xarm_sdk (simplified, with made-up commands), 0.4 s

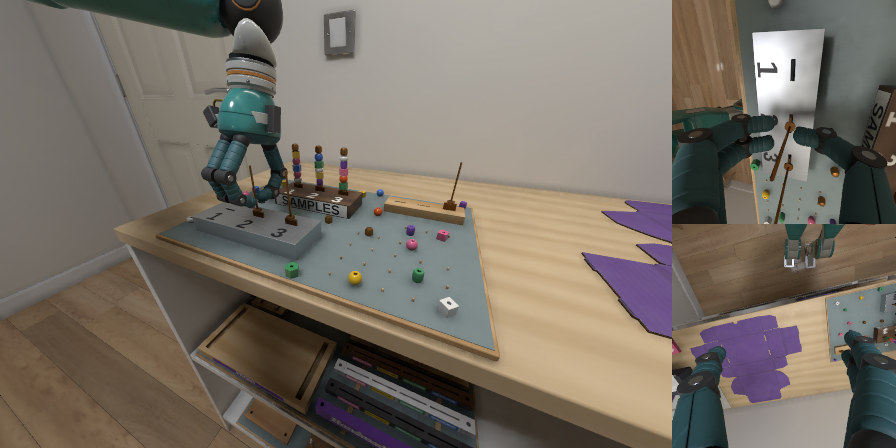R 371 -171 387, 0 0 -100, 0 100 0, 126, tips 0 -75 146, 12 74 147, -12 74 147. L 364 323 57, -21 -2 -98, 97 12 -22, 18, tips 0 18 130, 12 -17 131, -12 -17 131. Base. Head 34 29. Camera 178 51 192, 73 49 -48, 56 -83 0
right.set_servo_cartesian([370.8, -171.4, 387.4, -180.0, -0.2, 179.9])
right.set_gripper_position(850)
right.move_thumb(0.0, -74.9, 145.6)
right.move_index(11.5, 73.7, 146.7)
right.move_middle(-11.5, 73.7, 146.7)
left.set_servo_cartesian([363.6, 323.3, 56.6, -167.5, -0.1, 97.1])
left.set_gripper_position(120)
left.move_thumb(0.0, 17.9, 129.7)
left.move_index(11.5, -16.9, 130.8)
left.move_middle(-11.5, -17.0, 131.0)
base.move(0.0, 0.0, 0.0)
head.move(34.0, 28.9)

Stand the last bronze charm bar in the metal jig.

right.set_servo_cartesian([370.7, -171.3, 387.6, -180.0, -0.2, 179.9])
right.move_index(11.5, 73.6, 146.8)
right.move_middle(-11.5, 73.6, 146.8)
left.set_servo_cartesian([384.7, 300.3, 129.6, -168.6, 0.2, 97.8])
left.set_gripper_position(118)
left.move_thumb(0.0, 18.4, 129.6)
left.move_index(11.5, -17.3, 130.7)
left.move_middle(-11.5, -16.3, 131.1)
